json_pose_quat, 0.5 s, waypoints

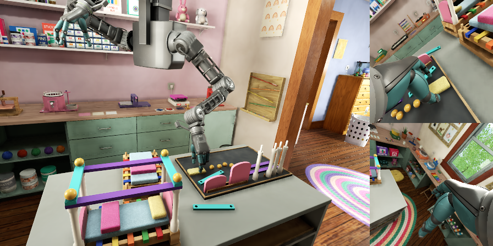R 544 49 517, 0 0 -100, 100 0 0, 96, tips 15 -12 123, 21 106 124, 4 106 125, -13 107 122. L 342 556 46, -1 0 -100, -57 -82 0, 35, tips 15 -12 124, 15 -81 125, 6 -43 74, -10 -40 66. Base. Camera 1006 909 507, -79 -51 -34, -56 82 6
{"right": {"position": [0.544, 0.049, 0.517], "rotation": [0.000, -0.707, -0.707, 0.000], "gripper": 0.096, "thumb": [0.015, -0.012, 0.123], "index": [0.021, 0.106, 0.124], "middle": [0.004, 0.106, 0.125], "ring": [-0.013, 0.107, 0.122]}, "left": {"position": [0.342, 0.556, 0.046], "rotation": [0.001, 0.953, -0.301, -0.002], "gripper": 0.035, "thumb": [0.015, -0.012, 0.124], "index": [0.015, -0.081, 0.125], "middle": [0.006, -0.043, 0.074], "ring": [-0.010, -0.040, 0.066]}, "base": [0.000, 0.000, 0.000]}

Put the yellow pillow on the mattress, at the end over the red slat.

{"left": {"position": [0.343, 0.556, 0.023], "rotation": [0.002, 0.954, -0.299, -0.002], "index": [0.015, -0.082, 0.125], "middle": [0.006, -0.044, 0.073], "ring": [-0.010, -0.040, 0.065]}}
